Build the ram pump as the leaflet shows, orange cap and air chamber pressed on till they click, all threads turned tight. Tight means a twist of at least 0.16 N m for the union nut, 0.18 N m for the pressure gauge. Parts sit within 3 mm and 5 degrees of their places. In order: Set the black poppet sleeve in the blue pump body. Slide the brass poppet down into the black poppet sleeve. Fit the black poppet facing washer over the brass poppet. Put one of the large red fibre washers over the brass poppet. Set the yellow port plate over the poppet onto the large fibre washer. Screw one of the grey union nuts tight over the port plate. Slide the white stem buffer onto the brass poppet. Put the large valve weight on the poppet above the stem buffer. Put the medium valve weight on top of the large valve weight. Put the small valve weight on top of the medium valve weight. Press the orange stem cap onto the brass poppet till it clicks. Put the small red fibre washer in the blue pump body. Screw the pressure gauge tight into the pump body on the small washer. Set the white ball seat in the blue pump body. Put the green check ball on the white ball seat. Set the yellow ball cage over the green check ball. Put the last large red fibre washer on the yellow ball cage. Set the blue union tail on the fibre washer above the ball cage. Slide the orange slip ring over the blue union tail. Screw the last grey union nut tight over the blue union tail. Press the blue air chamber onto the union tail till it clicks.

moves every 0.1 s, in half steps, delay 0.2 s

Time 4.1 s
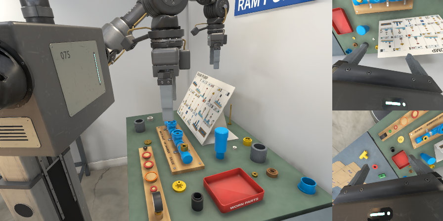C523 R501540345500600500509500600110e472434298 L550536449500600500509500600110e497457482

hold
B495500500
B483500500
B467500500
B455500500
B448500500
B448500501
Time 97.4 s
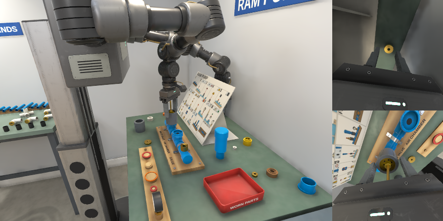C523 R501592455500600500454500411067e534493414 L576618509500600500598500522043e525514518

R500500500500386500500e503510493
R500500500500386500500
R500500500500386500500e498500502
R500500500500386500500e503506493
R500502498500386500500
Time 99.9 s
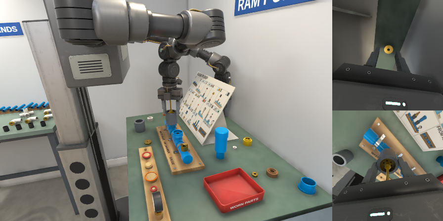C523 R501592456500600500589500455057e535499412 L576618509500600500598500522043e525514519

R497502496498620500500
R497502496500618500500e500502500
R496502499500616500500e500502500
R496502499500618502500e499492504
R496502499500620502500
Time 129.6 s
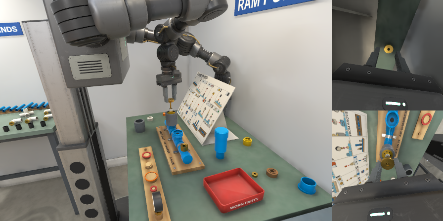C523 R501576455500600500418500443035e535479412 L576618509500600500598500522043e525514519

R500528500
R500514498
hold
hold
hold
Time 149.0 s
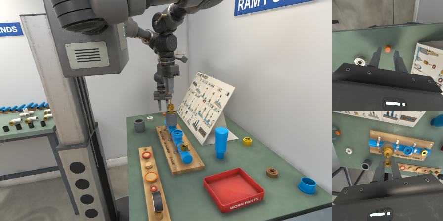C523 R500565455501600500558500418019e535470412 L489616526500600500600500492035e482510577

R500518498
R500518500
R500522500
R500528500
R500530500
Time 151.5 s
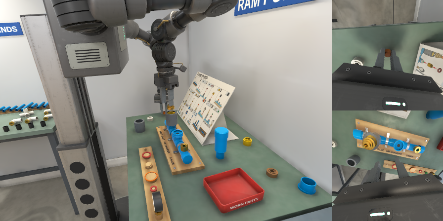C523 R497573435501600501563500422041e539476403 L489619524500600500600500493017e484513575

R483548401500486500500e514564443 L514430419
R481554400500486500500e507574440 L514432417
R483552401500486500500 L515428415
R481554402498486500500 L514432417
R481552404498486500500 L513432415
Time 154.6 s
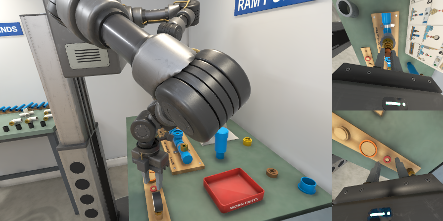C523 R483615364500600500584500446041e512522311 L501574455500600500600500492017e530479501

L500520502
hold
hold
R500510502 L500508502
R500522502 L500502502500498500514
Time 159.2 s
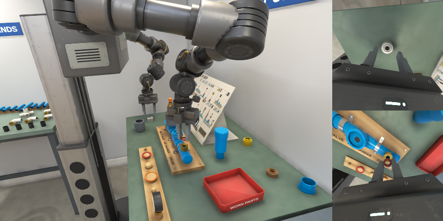C523 R512598405500600500586500449023e542502359 L467615510500600500600500492053e487523567

R500518500
R500512500
R500508500
hold
hold
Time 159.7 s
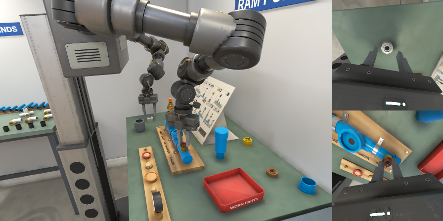C523 R512604405500600500586500449023e541508358 L467615510500600500600500492053e487523567

hold
R500500500500500500514
hold
hold
hold
hold
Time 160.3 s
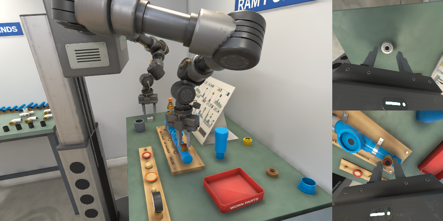C523 R512604405500600500586500449036e541508358 L467615510500600500600500492053e487523567

hold
R498494498
R497482494
R490474477500496500503
R483476452500488500500
R474480425500480500500
R468482408500472500500
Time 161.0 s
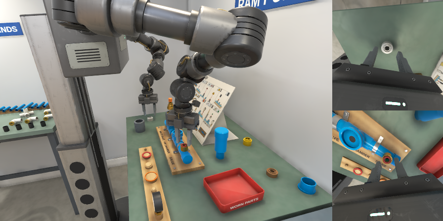C523 R511601403500600500587500450037e541506356 L468615510500600500600500492053e487523567

R462484399500466500500
R462488397500464500500e462492395
R462490397498462500500
R462492399498460500500
R462494399500462500500
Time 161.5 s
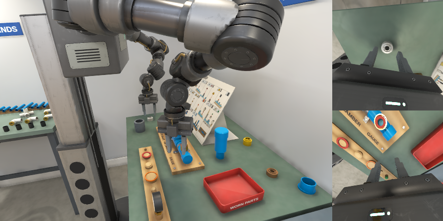C523 R503597380500600500596500473040e535503334 L468615510500600500600500492053e487523567

R462496397500464500500
R462498399500466500500
R465502404500468500500
R472504419500476500500
R481508444500486500500
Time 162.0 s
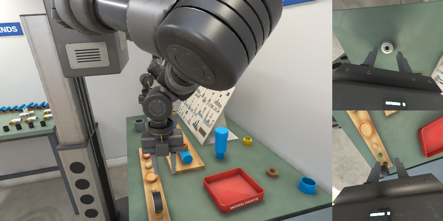C523 R493596354500600500600500506040e511501300 L468615510500600500600500492053e487523567

R490510471
hold
hold
hold
hold
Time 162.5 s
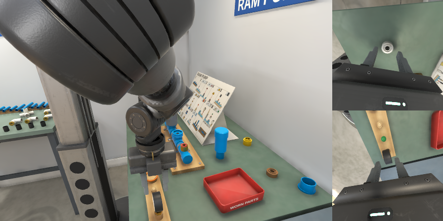C523 R488597341500600500598500517040e490498286 L467615510500600500600500492053e487523567

R498514498500494500500
R500530498500492500500e507510507
R500546500500494500500
R500556500
R498550500
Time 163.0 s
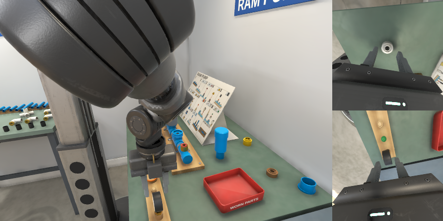C523 R488600341500600500598500520040e491499286 L467615510500600500600500492053e487524567

R500536498
R500518500
hold
hold
R500498500500500500476
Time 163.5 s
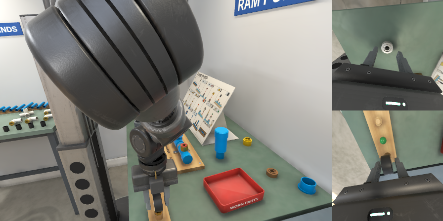C523 R488611341500600500598500521040e492504288 L467615510500600500600500492053e487524567

hold
hold
hold
hold
hold
R500498500
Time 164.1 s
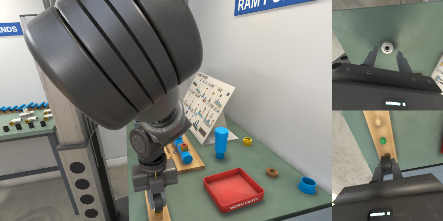C523 R488611341500600500598500521022e492504288 L467615510500600500600500492053e487524567

R500484500500500500493
R501468504500500500504
R504462516
R510462529
R520464554
R530462576
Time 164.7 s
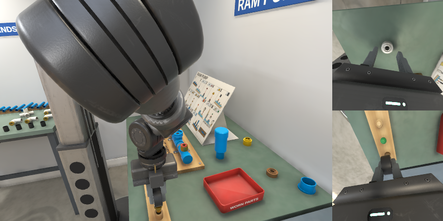C523 R489606342500600500598500521022e493502288 L467615510500600500600500492053e487524567

R534464590e635504613
R535466594e633494629
R535468596e620486639
R533468594
R533470594500500500500
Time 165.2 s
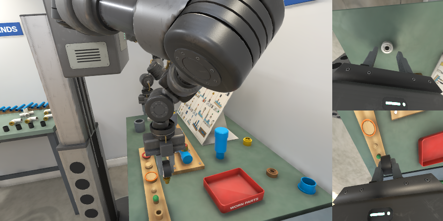C523 R496596361500600500598500522022e520503309 L468615510500600500600500492053e487523567

R533470596
R535474598
R535476598
R533480594
R529484585500498500500e519472584
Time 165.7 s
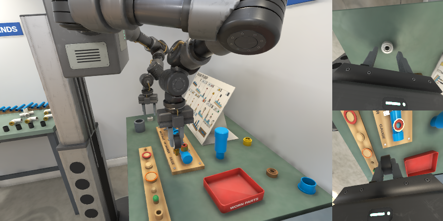C523 R505589386500600500598500522022e540496341 L468615510500600500600500492053e487524567

R521492561
R514500538
R505504517
hold
hold
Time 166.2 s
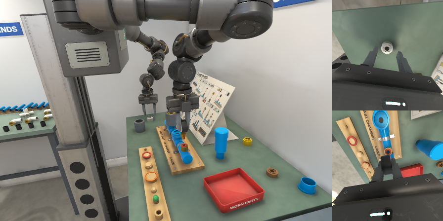C523 R512586404500600499597500522022e544491360 L468615510500600500600500492053e487523567

hold
hold
R502516498
R502532498
R502532498
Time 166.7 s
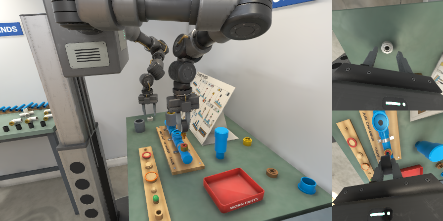C523 R512586405500600500597500522022e544492360 L467615510500600500600500492053e487523567

R500522498
R500520498
R498520500
R500520502
R500516502500508500500
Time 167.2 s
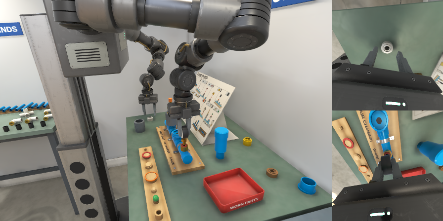C523 R512593404500600500597500522022e543498359 L468615510500600500600500492053e487523567

R500510500500544500500
R500502500500582500500
R500502500500602500500e499506494
R500502500500608500500
R500502500500608500500
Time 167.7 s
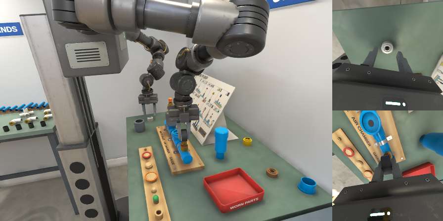C523 R512596405500600500600500494022e542501359 L467615510500600500600500492053e487523567

R500502500500608500500
R500502500500610500500e500502500
R500502500500610500500
R500502500500608500500
R500502500500608500500
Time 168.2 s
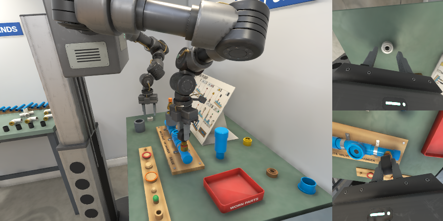C523 R512596405500600500553500415022e542503358 L467615510500600500600500492053e487523567

R500502500500610500500
R500502500500610500500e500500502
R500502500500608500500e506482511
R500502500500608500500
R500502500500608500500
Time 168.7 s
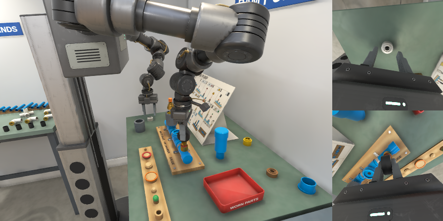C523 R512596405500600500461500408022e542504357 L467615510500600500600500492053e487524567

R500502500500608500500e498506500
R500502500500610500500
R500502500500608500500
R500502500500608500500e498506500
R500502500500608500500
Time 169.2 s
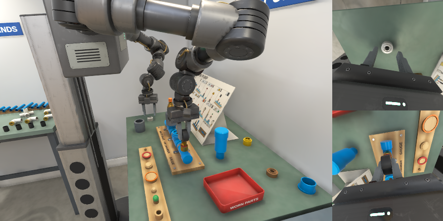C523 R512596405500600500402500479022e542503358 L468615510500600500600500492053e487523567

R500502500500608500500
R500502500500600500500
R500502500500564500500
R500502500500526500500
hold
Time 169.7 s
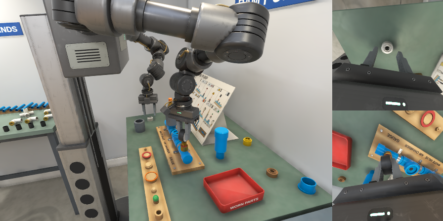C523 R512596405500600500425500566022e542505357 L467615510500600500600500492053e487524567

hold
R500500500
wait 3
R500500500500500500540
R500502500500500500540
R500502500500500500539e503492506
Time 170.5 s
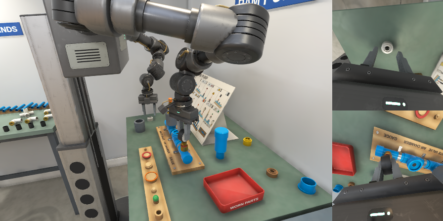C523 R512596405500600500433500575022e541505357 L467615510500600500600500492053e487524567

Re503490506
hold
R500500500
R500500500500498500500
R500500500500464500500e505486507
R500500500500422500500
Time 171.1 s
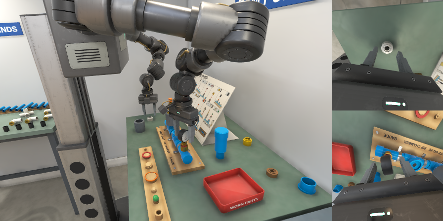C523 R512597405500600500434500575065e542504358 L468615510500600500600500492053e487524567

R500500500500396500500e503486508
R498500500500390500500
R500500500500390500500
R500500498500390500500
R500500498500390500500
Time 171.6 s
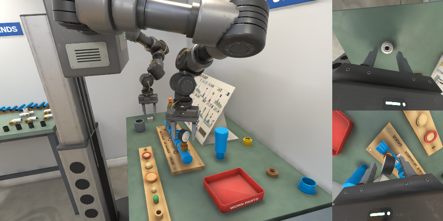C523 R512597405500600500402500520065e543501359 L468615510500600500600500492053e487523567

R500500500500390500500
R500500500500390500500
R500500500500388500500
R500500500500390500500
R500500500500390500500
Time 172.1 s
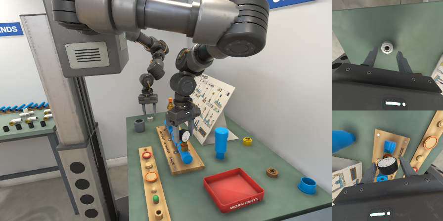C523 R512597405500600500429500430065e543501359 L468615510500600500600500492053e487523567

R500500500500390500500e503492506
R500500500500390500500
R500498500500390500500
R498498500500390500500
R498500500500390500500e503490508
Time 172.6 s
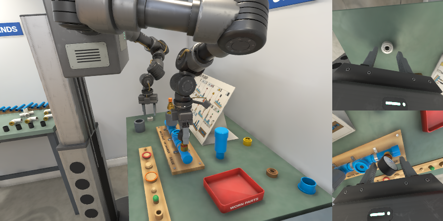C523 R512597405500600500519500402065e543499360 L467615510500600500600500492053e487524567

R500500500500390500500
R502500500500390500500
R500500498500390500500
R500500498500390500500e501492506
R500500500500390500500
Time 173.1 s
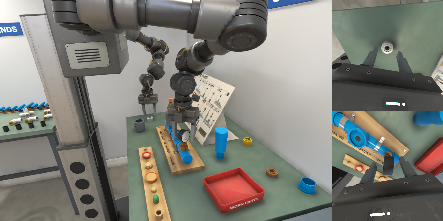C523 R512597405500600500592500462065e544498362 L468615510500600500600500492053e487524567

R500500500500390502500
R500500500500392502500
R500500500500424500500
hold
R500500500500492500500
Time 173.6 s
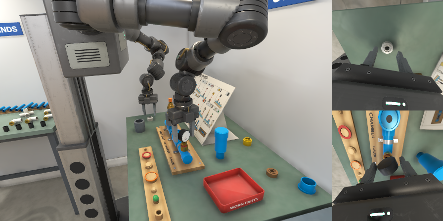C523 R512597405500600500584500555065e544496363 L467615510500600500600500492053e487524567

R500498500500500500480
hold
hold
R500500500
R500500500500502500500
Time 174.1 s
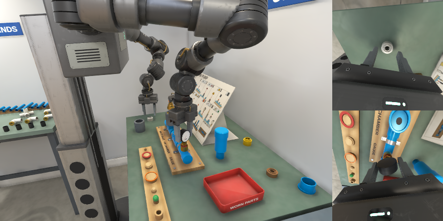C523 R512597405500600500575500566050e544496363 L467615510500600500600500492053e487524567

R500500500500536500495e500498502
R500500500500580500500
R500500500500606500500
R500500500500612500500e499506494
R500500500500612500500
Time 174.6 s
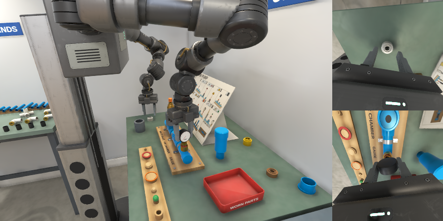C523 R512597405500600500593500536049e544496363 L467615510500600500600500492053e487524567

R500502500500614500500
R500502500500614500500e499506494
R500502500500614500500
R500502500500612500500
R500502500500614500500
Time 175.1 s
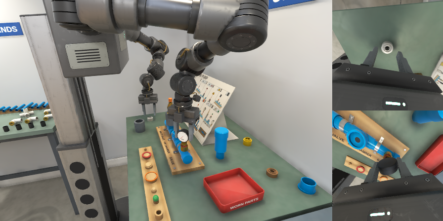C523 R512597405500600500580500441049e543498361 L467615510500600500600500492053e487524567

R500502500500614500500e498506498
R500502500500614500500
R500502500500614500500
R500502500500612500500
R500502500500612500500e498506500
